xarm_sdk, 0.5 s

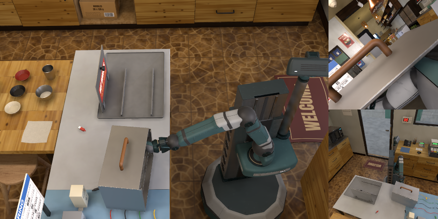R 121 -715 210, 63 -77 -8, -77 -63 2, 51, tips 16 11 124, 21 80 125, 3 74 125. Base. Camera 1038 -640 1775, -59 7 -80, 17 99 -3
arm.set_servo_cartesian([120.5, -715.2, 209.9, 164.9, -85.0, -35.7])
arm.set_gripper_position(450)
arm.move_thumb(15.7, 11.2, 124.4)
arm.move_index(21.4, 80.0, 125.3)
arm.move_middle(3.5, 73.9, 125.4)
base.move(0.0, 0.0, 0.0)

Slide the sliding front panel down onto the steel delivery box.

arm.set_servo_cartesian([120.6, -715.2, 209.3, 165.4, -85.0, -36.1])
arm.set_gripper_position(641)
arm.move_thumb(15.1, 3.2, 124.5)
arm.move_index(21.4, 90.3, 125.2)
arm.move_middle(4.4, 90.1, 125.6)
